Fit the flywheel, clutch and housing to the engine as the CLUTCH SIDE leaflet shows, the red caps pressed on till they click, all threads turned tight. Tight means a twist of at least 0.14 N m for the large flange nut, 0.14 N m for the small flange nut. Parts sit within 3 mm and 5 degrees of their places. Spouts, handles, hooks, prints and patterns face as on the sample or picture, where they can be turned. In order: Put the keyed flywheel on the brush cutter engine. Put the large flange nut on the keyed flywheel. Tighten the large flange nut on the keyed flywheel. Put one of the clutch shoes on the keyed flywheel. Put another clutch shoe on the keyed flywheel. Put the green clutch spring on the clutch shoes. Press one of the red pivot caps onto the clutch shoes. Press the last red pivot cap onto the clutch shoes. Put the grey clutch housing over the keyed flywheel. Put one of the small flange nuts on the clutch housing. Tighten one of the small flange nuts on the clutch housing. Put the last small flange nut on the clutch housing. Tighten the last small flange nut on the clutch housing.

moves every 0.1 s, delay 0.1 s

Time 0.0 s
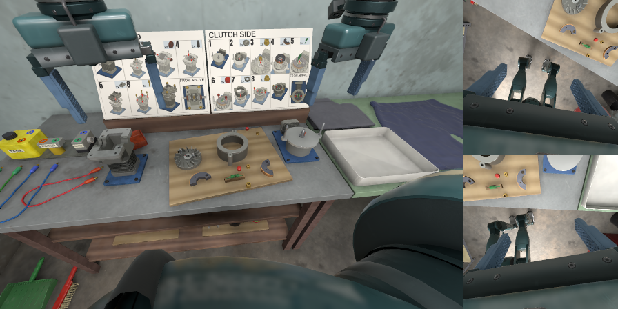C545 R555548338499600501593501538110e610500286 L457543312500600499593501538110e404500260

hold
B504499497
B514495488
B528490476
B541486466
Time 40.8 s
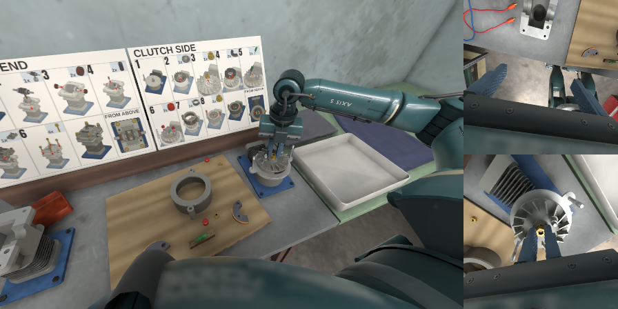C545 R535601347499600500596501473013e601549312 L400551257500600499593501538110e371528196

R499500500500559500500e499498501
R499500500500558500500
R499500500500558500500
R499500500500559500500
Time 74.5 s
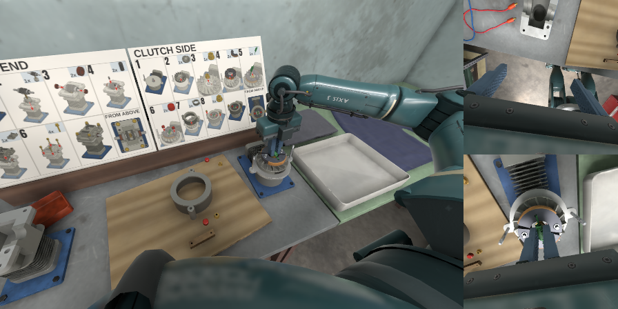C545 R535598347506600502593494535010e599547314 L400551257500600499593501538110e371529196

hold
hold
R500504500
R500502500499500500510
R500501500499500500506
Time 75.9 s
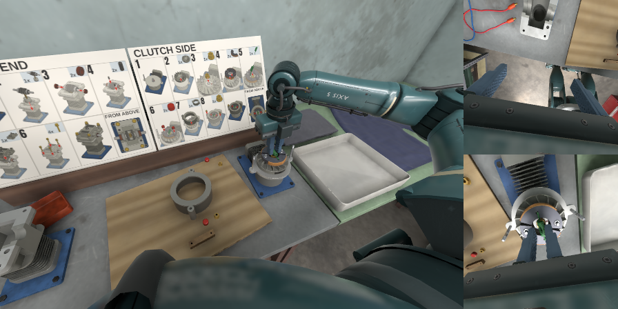C545 R533595345506600502595494532016e598546315 L400551257500600499593501538110e371528196

R457500465500518501512
R453509461500520502500e467504518
R454514461500520502500
R455518462500520502500
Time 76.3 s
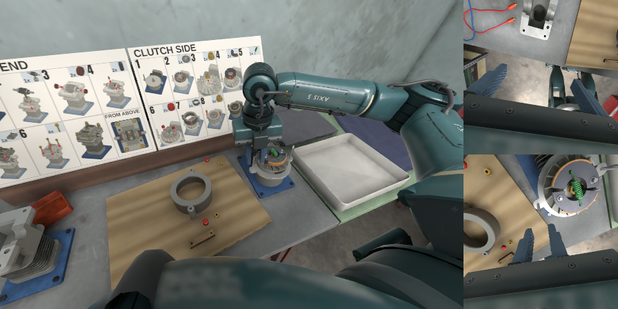C545 R515593331505600501600495507028e587546322 L400551257500600499593501538110e372528196

R456522463500520503500
R457526465500519503500
R459530466500518502500
R465535471499515502500
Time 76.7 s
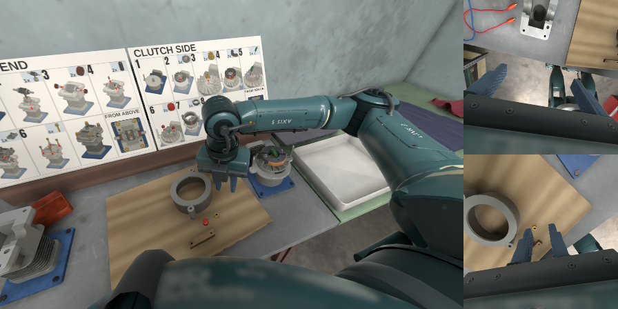C545 R496603314502600500597498478028e568553327 L400551257500600499593501538110e371528196

R473537478499512502500
R484528488500507502500
R494516495
R500507499
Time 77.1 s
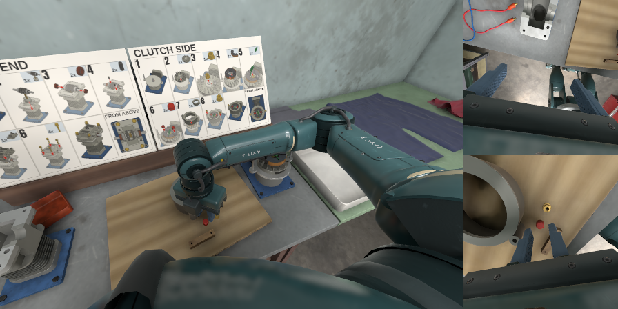C545 R483617304500600499592500461028e555563326 L400551257500600499593501538110e372528196

hold
hold
hold
R500504501
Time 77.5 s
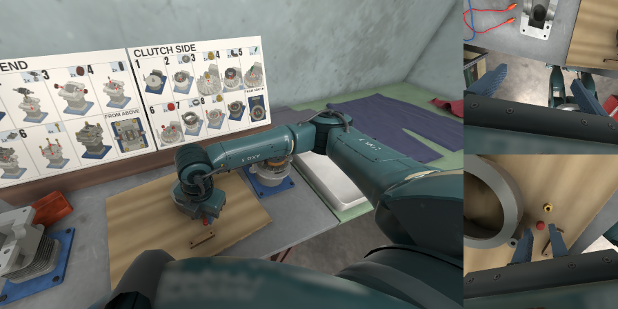C545 R483619304500600500592500460028e555564326 L400551257500600499593501538110e372528196

R499509501
R500511500
R500511500
R500509500
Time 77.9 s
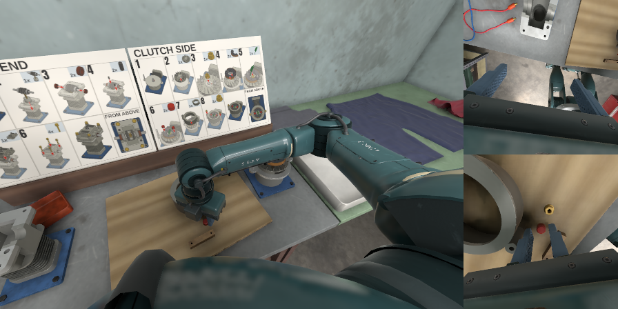C545 R483623304500600500592500461028e555565326 L400551257500600499593501538110e372528196

R500506500
hold
hold
R500500500500500500472
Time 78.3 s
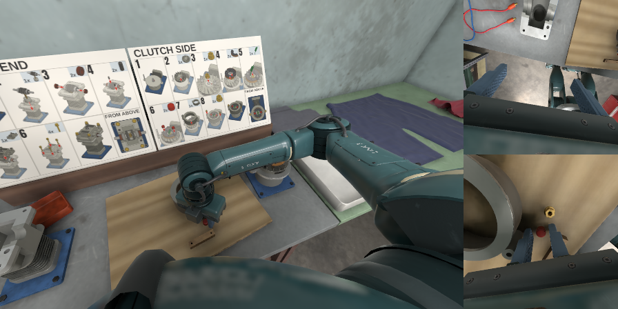C545 R483625304500600500592500461028e555566325 L400551257500600499593501538110e372528196

hold
hold
hold
hold
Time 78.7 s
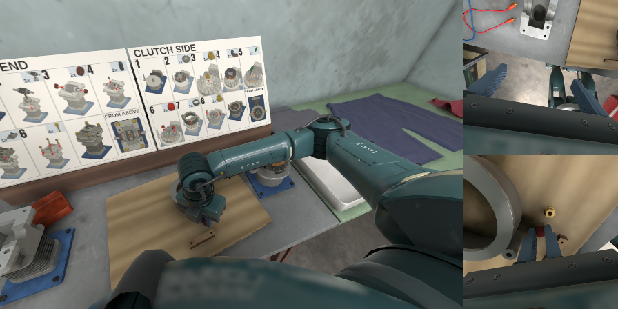C545 R483625304500600500592500461015e555566325 L400551257500600499593501538110e372528196

hold
R500495501
R503488503500501500500
R513476512500505500500
R525466522500509500500
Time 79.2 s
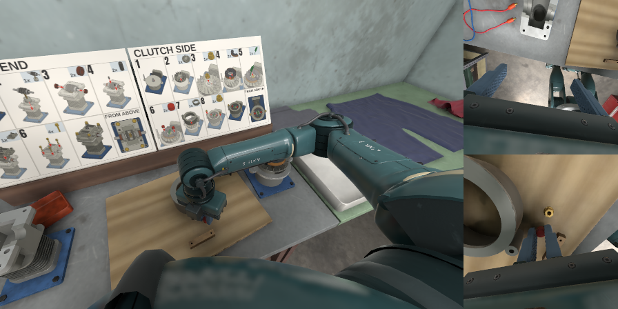C545 R485621305500600500591500459015e556565326 L400551257500600499593501538110e372528196

R534461529500511500500
R538460533500513499500
R540462536500514499500
R542465538500514499500
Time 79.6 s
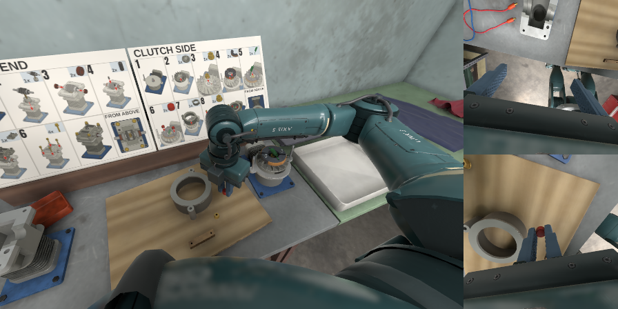C545 R500604319499600500582500443015e572555326 L400551257500600499593501538110e371529196

R544469540500515500500
R544473540500515500500
R543485538500515499500
R538498535500513499500
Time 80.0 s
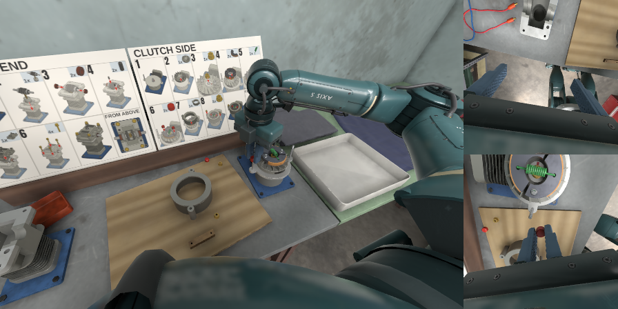C545 R519591336499600500567501426015e590548320 L400551257500600499593500538110e371529196

R523507522500508500500
R508510508
R501507501
hold
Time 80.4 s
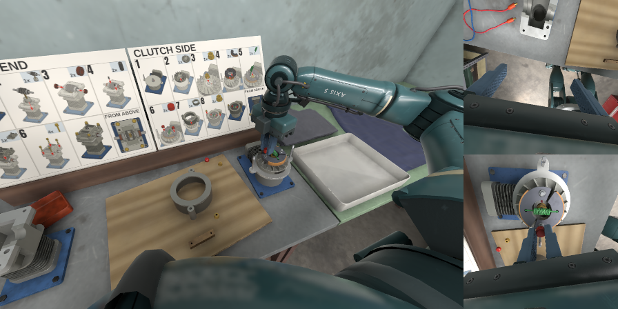C545 R528593344499600499560500420015e597547316 L400551257500600499593501538110e372529196

hold
hold
R500503500
R500507500
R500507500
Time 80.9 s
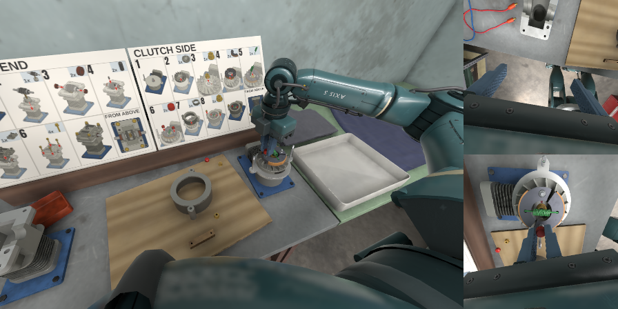C545 R528595344499600500560500420015e597548316 L400551257500600499593501538110e372528196

R500506500
R500506500
R500506500
hold
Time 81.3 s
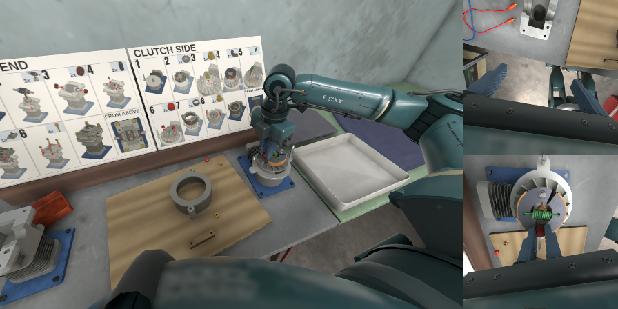C545 R528597344499600500560500420015e597549315 L400551257500600499593501538110e372528196

hold
hold
R500506500500501500500
R500510500e500499500
R500513500
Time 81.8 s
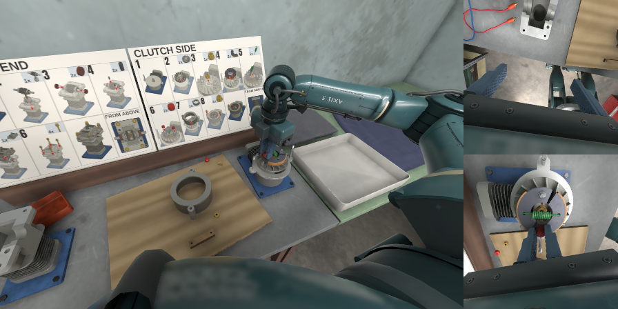C545 R528598345499600500559501419015e597549316 L400551257500600499593501538110e372529197

R501516500
R501518500
R500519500
R500519500
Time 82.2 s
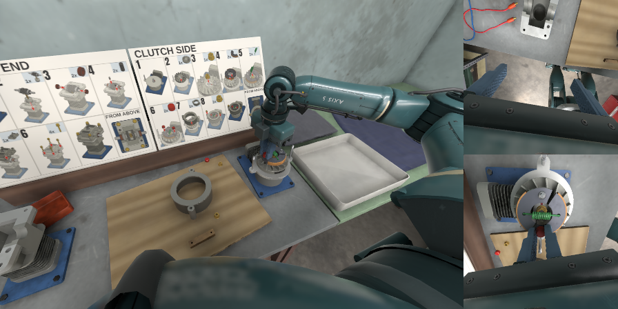C545 R528598345499600501559502419015e598548316 L400551257500600499593500538110e372529197

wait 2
R500514500
R500508500
R500504500
R500500500
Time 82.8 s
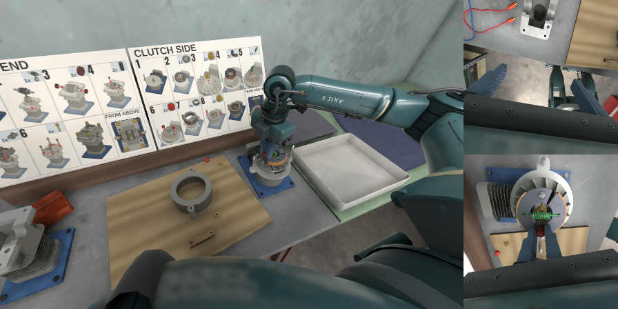C545 R528597344499600500559501419015e597548316 L400551257500600499593500538110e372529196

R500498500
R500497500
hold
hold
